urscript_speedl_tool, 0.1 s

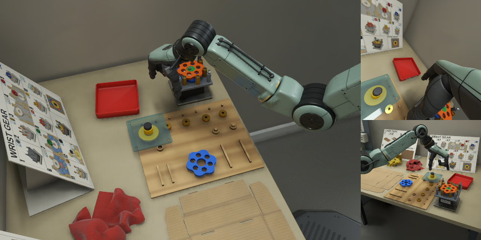R -65 802 808, -1 100 -1, -69 0 73, 65, tips 19 -2 149, 20 114 152, 8 52 90, -13 48 79. Base. Camera 1786, -1 77 63, 100 2 0

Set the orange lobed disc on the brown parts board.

speedl(in_tool([-0.205, 0.084, 0.000, -0.03, 0.00, 0.72]), a=5)
rq_move(110)
set_thumb([0.000, -0.053, -0.001])
set_index([0.001, 0.027, -0.012])
set_middle([0.000, 0.010, 0.010])
set_ring([0.000, 0.000, 0.018])
set_base([0.000, 0.000, 0.00])
